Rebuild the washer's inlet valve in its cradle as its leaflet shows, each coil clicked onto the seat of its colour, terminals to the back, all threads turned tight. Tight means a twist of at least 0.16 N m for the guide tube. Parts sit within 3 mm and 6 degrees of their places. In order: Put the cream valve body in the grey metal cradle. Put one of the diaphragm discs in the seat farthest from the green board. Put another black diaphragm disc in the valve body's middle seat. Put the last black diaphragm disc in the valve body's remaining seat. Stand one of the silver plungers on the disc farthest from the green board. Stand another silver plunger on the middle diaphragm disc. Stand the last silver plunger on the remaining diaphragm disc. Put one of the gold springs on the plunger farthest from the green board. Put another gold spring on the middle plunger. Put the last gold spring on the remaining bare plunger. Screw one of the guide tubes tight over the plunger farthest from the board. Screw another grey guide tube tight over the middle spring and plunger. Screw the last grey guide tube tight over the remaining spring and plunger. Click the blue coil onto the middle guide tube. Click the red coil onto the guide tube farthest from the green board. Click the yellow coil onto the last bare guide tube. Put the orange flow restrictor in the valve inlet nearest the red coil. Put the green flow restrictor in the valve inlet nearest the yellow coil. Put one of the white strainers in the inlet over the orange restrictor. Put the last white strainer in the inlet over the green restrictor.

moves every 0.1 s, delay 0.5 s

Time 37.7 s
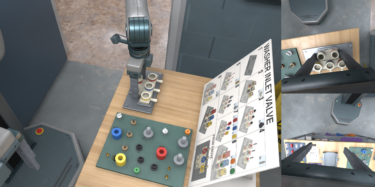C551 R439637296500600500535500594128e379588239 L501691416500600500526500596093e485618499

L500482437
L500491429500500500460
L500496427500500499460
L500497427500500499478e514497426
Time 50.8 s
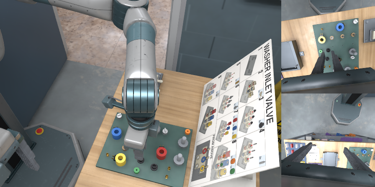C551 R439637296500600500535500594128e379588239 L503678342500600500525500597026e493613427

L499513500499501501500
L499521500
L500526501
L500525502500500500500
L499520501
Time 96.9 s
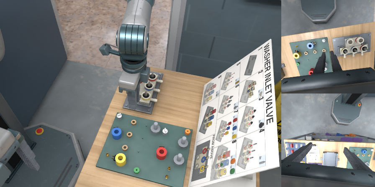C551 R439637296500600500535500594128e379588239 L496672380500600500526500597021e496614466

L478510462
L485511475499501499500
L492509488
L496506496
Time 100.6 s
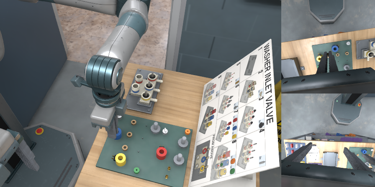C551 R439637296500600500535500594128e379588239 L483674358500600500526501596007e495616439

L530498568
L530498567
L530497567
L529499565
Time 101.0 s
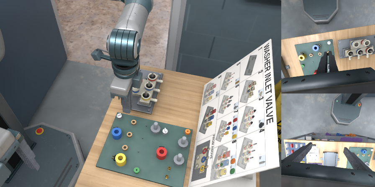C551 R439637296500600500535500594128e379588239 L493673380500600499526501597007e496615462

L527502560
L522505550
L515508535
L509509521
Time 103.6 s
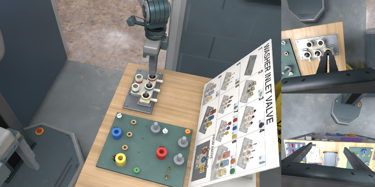C551 R439637296500600500535500594128e379588239 L514680425500600500525500597007e483616504

hold
hold
hold
hold
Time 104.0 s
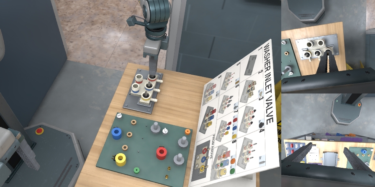C551 R439637296500600500535500594128e379588239 L514679425500600500525500597007e483615504

hold
hold
hold
L499500501500500500507
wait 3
L499498500
L499497500
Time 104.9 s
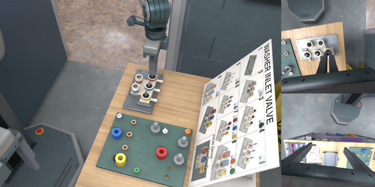C551 R439637296500600500535500594128e379588239 L514679425500600500525500597007e483615504

L499493500
L499487500
L499480494
L500474483
L502476466
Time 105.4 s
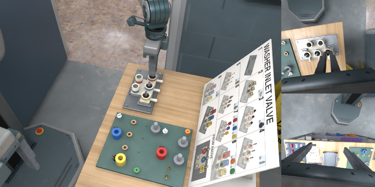C551 R439637296500600500535500594128e379588239 L514680425499600500525500597014e483616504

L504483449
L505492437
L505497432
L504500431
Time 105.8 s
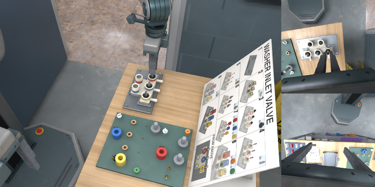C551 R439637296500600500535500594128e379588239 L514677425500600500525500597014e483614504

L504501431
L504502431499500499500
L505502431
L505502431
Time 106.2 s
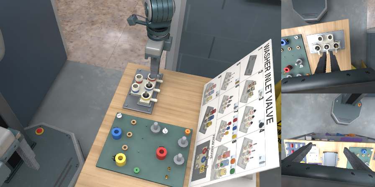C551 R439637296500600500535500594128e379588239 L515670411499600500525500597014e490612491

L505501431
L505501431
L505501432
L505502432
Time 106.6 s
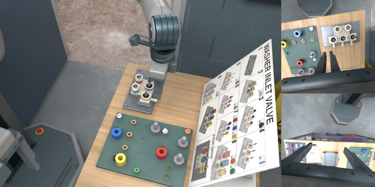C551 R439637296500600500535500594128e379588239 L517671388499600501525500597014e495613469

L505503432
L505505435
L505508442
L504510455
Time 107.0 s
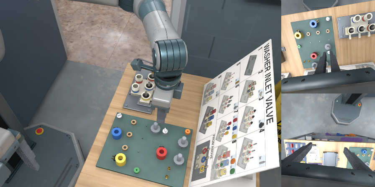C551 R439637296500600500535500594128e379588239 L519672364499600500525500597014e496613446

L503512470
L502511484
L501508494
L500505499
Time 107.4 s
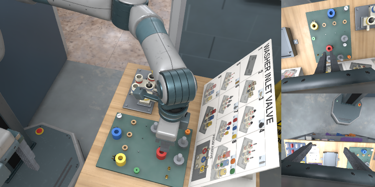C551 R439637296500600500535500594128e379588239 L521673342499600501525500597014e492611421

hold
L499500501
hold
hold
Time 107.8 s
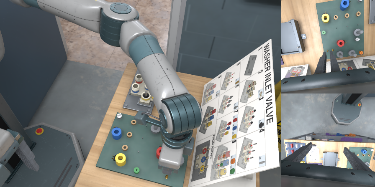C551 R439637296500600500535500594128e379588239 L522677329499600500525500597014e486611406

hold
hold
hold
L499499503
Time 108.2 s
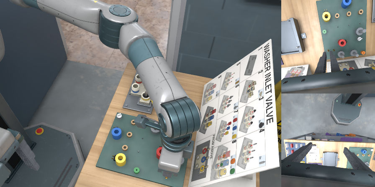C551 R439637296500600500535500594128e379588239 L522678328500600500525500597014e486612405

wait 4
L499505501500500499503
L499513501
L499523501
L499529502
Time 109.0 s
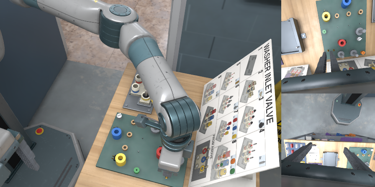C551 R439637296500600500535500594128e379588239 L522678328500600500525500597014e486612406

L499527502
L499521502
L499512501
hold
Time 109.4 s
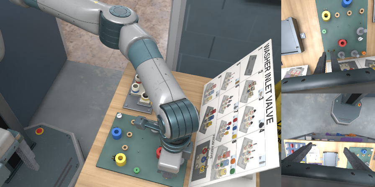C551 R439637296500600500535500594128e379588239 L522681328501600500525500597017e486613406

hold
hold
L499499502500500500490
hold
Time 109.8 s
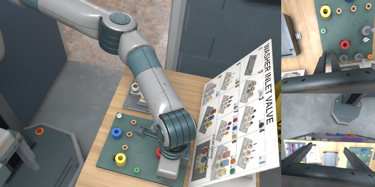C551 R439637296500600500535500594128e379588239 L523690328500600500525500597017e485618405

hold
hold
L499498501
L499497501
L499493501
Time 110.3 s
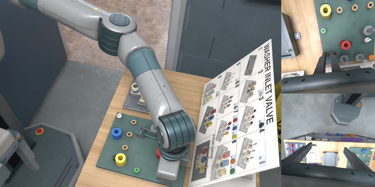C551 R439637296500600500535500594128e379588239 L523691328501600500525500597015e485618405

L499487501
L499476502
L499464502
L498456510
L496455525
L494464543
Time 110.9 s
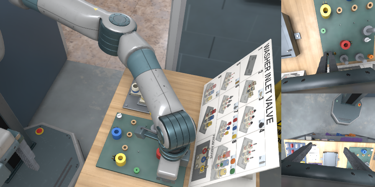C551 R439637296500600500535500594128e379588239 L522690328501600500525500597007e485618405

L492477558
L490488567
L489495570
L489498571
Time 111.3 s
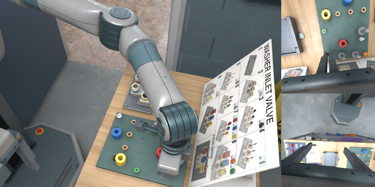C551 R439637296500600500535500594128e379588239 L522681328501600500525500597007e486613406

L489499571
L489499571
L489499571e500508566
L489499571
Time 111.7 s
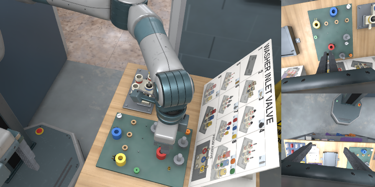C551 R439637296500600500535500594128e379588239 L520671344502600500525500597007e493610426

L489499571
L489499571
L489500571
L490502567
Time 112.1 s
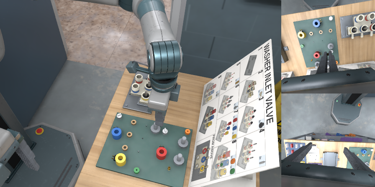C551 R439637296500600500535500594128e378588239 L517671367502600500526500597007e497611450

L491507560
L493511547
L495514530
L497513515
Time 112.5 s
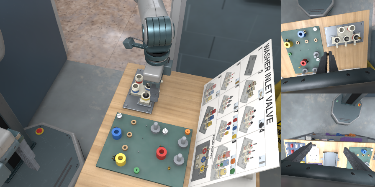C551 R439637296500600500535500594128e378588239 L514670390501600500525500597007e495613473

L498510505
L499506501
hold
hold
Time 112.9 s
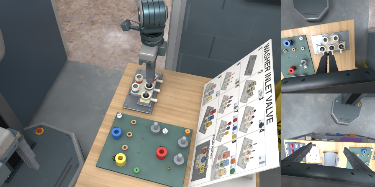C551 R439637296500600500535500594128e379588239 L511672410501600500525500597007e489614492

hold
hold
hold
hold
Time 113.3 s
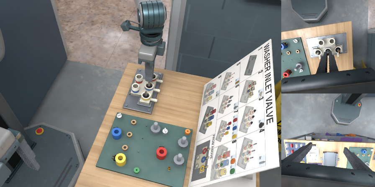C551 R439637296500600500535500594128e379588239 L510676413501600500525500597007e488615495

L499499499
hold
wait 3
L499500501
L499502501
